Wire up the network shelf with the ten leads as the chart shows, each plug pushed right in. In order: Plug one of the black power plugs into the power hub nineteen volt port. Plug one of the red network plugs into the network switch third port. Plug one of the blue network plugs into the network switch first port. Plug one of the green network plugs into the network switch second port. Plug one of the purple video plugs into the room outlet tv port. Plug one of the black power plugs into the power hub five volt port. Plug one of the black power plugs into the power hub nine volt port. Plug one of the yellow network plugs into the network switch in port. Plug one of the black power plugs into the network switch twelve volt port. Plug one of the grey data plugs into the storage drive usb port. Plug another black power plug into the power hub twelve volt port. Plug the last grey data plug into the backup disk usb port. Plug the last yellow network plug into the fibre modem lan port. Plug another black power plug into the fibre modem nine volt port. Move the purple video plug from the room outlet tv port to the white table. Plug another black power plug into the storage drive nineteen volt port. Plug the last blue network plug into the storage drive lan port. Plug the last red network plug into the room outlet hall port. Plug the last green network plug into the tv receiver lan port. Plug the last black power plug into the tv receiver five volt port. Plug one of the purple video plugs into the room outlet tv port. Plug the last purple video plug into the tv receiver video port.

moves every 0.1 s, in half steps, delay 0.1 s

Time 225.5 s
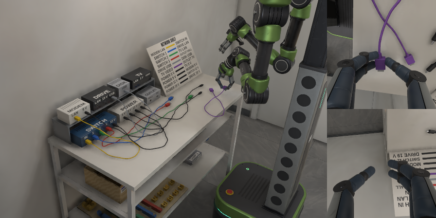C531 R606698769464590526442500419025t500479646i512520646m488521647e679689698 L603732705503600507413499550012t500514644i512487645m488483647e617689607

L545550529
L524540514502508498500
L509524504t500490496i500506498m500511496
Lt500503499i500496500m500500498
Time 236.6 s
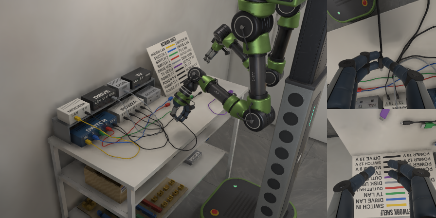C531 R578698728464590526441500419025t500479646i512520646m488521647e651689658 L524725601493599511420501440005t500510644i512488646m488488646e607686552

L345462477503472495500
L338456516504486493500
L337452539502494490500
L339448551502498490500
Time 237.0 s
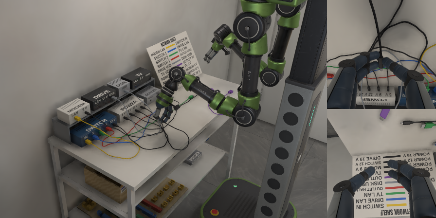C531 R578698729464590526441500419025t500479646i512520646m488521647e651689658 L501720597495599512430505429005t500510644i512488646m488488646e587689567

L340448554502500490500t500486493i500512495m500513494
L342448556504500491500t500484492i500514494m500514494
L343450557505500489500
L343458559507500489500
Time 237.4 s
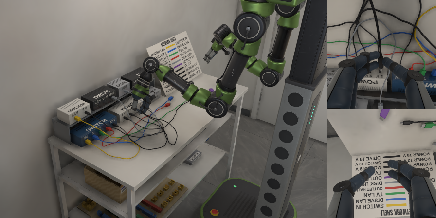C531 R577698729464590526441500419025t500479646i512520646m488521647e651689657 L479714604501599513430510429005t500510644i512488646m488488646e566685576

L347470558504500491500
L369492554504500493500
L397510546503500497500
L432518536
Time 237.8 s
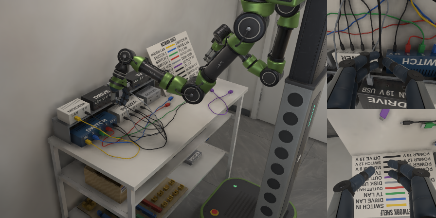C531 R577698729464590526441500419025t500479646i512520646m488521647e651689657 L452709614508598516431517429005t500510644i512488646m488488646e537671587

L459518526
L480512516
Lt500486494i500512495m500512495
Lt500489495i500510496m500510496
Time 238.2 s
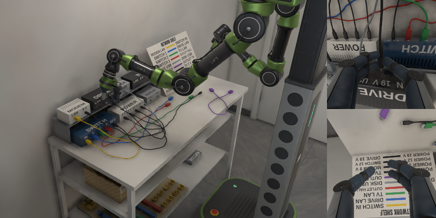C531 R578698728464590526441500419025t500479646i512520646m488521647e651689657 L445712618508598516431517429005t500510644i512488646m488488646e532667589

hold
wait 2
L500498500
L494498499500502498500
L490498500501502496500
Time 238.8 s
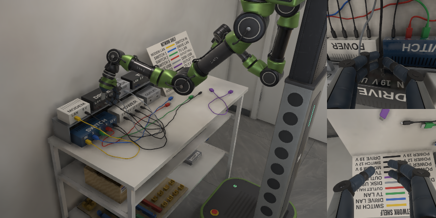C531 R578698728464590526441500419025t500479646i512520646m488521647e651689657 L445712618507598517431517429005t500510644i512488646m488488646e532666589

L487498501
L488498506
L490498508
L492498508
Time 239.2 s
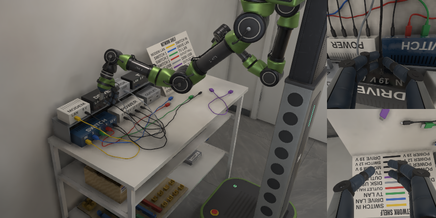C531 R577698728464590526441500419025t500479646i512520646m488521647e651689657 L443712618509598517431519430005t500510644i512488646m488488646e530665590

L492498508
L490498508
L488498509t500488495m500511496
L488498509t500486494i500512495m500512495
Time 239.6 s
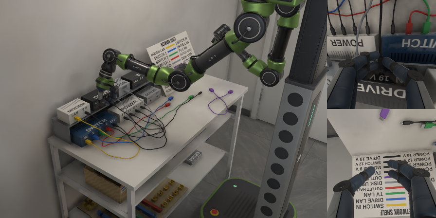C531 R578698728464590526441500419025t500479646i512520646m488521647e651689657 L441712620510598517431519430005t500510644i512488646m488488646e528662591

L485498511t500485492i500513494m500514494
L485498513t500484492i500514494m500515494
L482498514i500515494
L480498516t500485493
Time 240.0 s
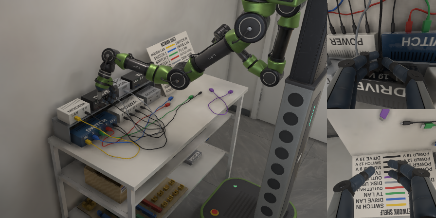C531 R578698728464590526441500419025t500479646i512520646m488521647e651689657 L440712620510598517431519430005t500509644i512487646m488487647e526660592

L482498514
L480498516
L477498519
L498502502500500500500
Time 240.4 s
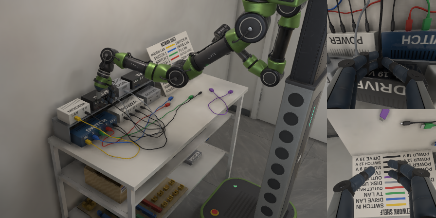C531 R578698728464589526442500419025t500479646i512520646m488521647e651689657 L440712621511598516431519430005t500509643i512486647m488487647e525659592

L500500502502500502500
hold
hold
hold
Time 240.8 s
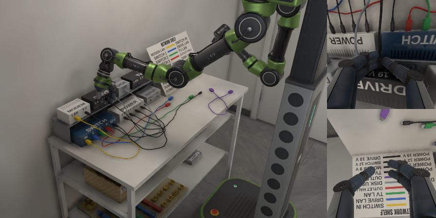C531 R578698728464590526441500419025t500479646i512520646m488521647e651689658 L440712621511598516431519430005t500509643i512486647m488487647e526660592

hold
L499498504502498502500t500488494i500512495m500512495
Lt500495498i500505498m500505498
Lt500501500i500499500m500499500
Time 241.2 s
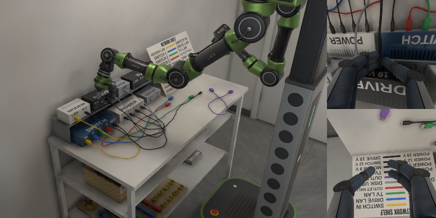C531 R578698728464590526441500419025t500479646i512520646m488521647e651689657 L440712621510598516431519430005t500509644i512487647m488487647e526660592

L502496502t500502500i500498500m500498500
L506486499t500503500i500497500m500497500
L515472497500506502500t500503500i500497500m500496500
L537454508502516502500
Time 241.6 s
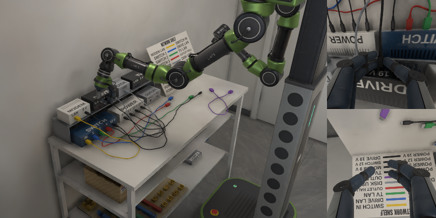C531 R577698729464590526441500419025t500479646i512520646m488521647e651689657 L440712621510598517431519430011t500512644i512483647m488485647e526661592

L564444525501528504500t500503500m500497500
L592450554501540506500t500504501
L613466579500550508500t500504501
L625484598500556508500t500503501
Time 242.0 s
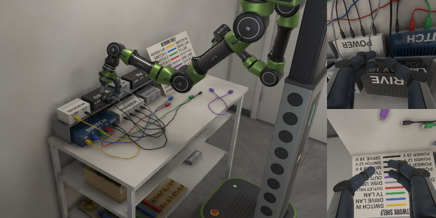C531 R578698728464590526441500419025t500479646i512520646m488521647e651689657 L449704626509598516421517441018t500517645i512481647m488481647e536668592

L630500605500560508500t500502501
L630516605502560509500
L628532603503560507500t500501500
L627544601503560507500t500501500
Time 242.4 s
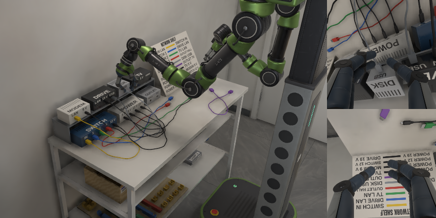C531 R578698729464590526441500419025t500479646i512520646m488521647e651689657 L469704642509599513406512469021t500519646i512481647m488481647e550676594

L625552598502560509500
L625556600502558509500
L625558600502558509500
L625556600502558509500
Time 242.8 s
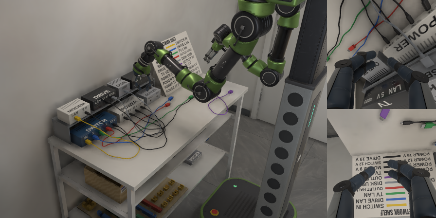C531 R578698729464590526441500419025t500479646i512520646m488521647e651689657 L486711656508599510400508497022t500520646i512481647m488481647e559679594

L625558598502558509500
L625558598502560509500
L622558595503558507500
L604558583503550507500
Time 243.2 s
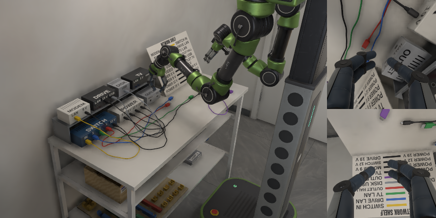C531 R578698729464590526441500419025t500479646i512520646m488521647e651689657 L505720673506599508404504529022t500520646i512481647m488481647e568682595

L581558566503540505500
L552550541503526503500
L529540519502516502500
L511524505502508500500
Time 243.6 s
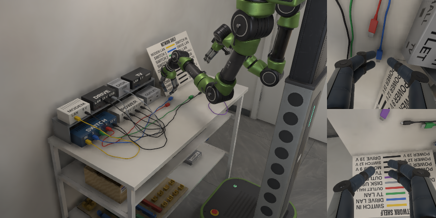C531 R578698729464590526441500419025t500479646i512520646m488521647e651689657 L519731685505600507414500552022t500520646i512481647m488481647e573683596

hold
L500504498
hold
hold
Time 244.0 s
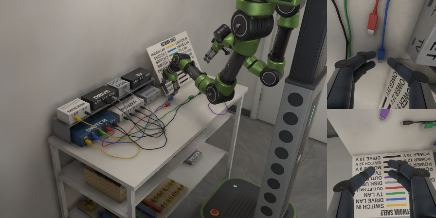C531 R578698729464590526441500419025t500479646i512520646m488521647e651689657 L520733685505600508416500554022t500520646i512481647m488481647e573683596

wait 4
L501498496
hold
hold
hold
L500514500500502502500t500501500i500499500m500499500
L500528502
L502538502498504502500t500501500
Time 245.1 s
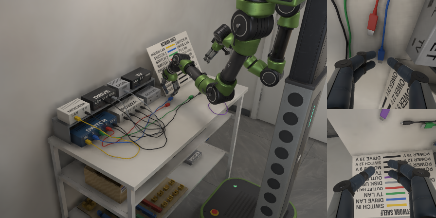C531 R578698729464590526441500419025t500479646i512520646m488521647e651689657 L520734685505600508416500554023t500520646i512481647m488480647e573683595

L502540500
L502536498
L500532498t500496500i500505500m500505500
L500520498t500495500i500506500m500506500
